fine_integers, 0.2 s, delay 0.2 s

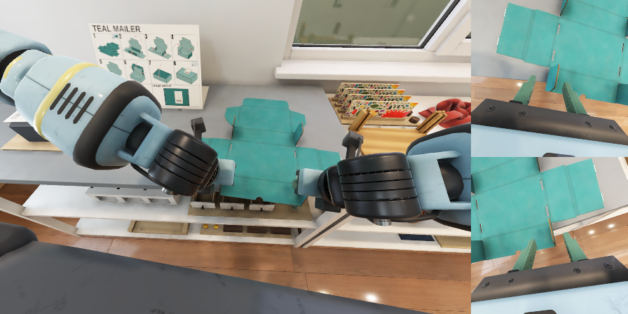R 429 -136 85, 47 2 -88, 0 -100 -3, 54. L 430 94 83, 48 -3 -88, 0 -100 4, 53. Base. Head 9 52. Camera 205 11 452, 61 9 -78, 15 -99 0
42942,-13583,8494,-30200,156,-7585,5378,43026,9368,8290,30087,122,7650,5323,0,0,0,1510,9012

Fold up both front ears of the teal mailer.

44048,-13756,5330,-29546,61,-10885,4812,44161,9853,5175,29444,26,10906,4757,4,3,0,1512,9008
